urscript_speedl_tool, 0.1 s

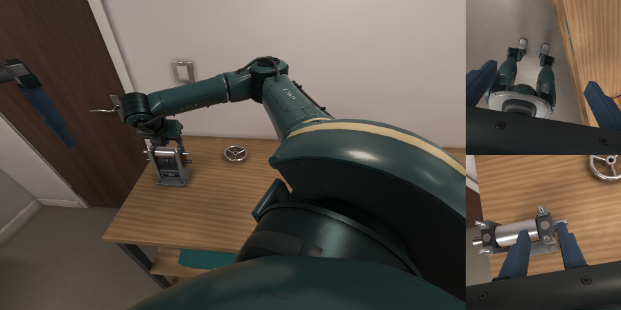R -200 357 478, 5 82 57, 100 0 -9, 34. L -242 127 130, 0 100 0, 58 0 81, 110. Base. Head -54 41. Camera 572, 0 66 75, 100 0 0

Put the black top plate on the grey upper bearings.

speedl(in_tool([0.003, 0.101, -0.008, 0.07, -0.08, -0.27]), a=5) # right
rq_move(156) # right
speedl(in_tool([0.000, 0.000, 0.000, 0.00, 0.00, 0.00]), a=5) # left
rq_move(0) # left
set_base([0.000, 0.000, 0.00])
set_head([0.00, 0.00])
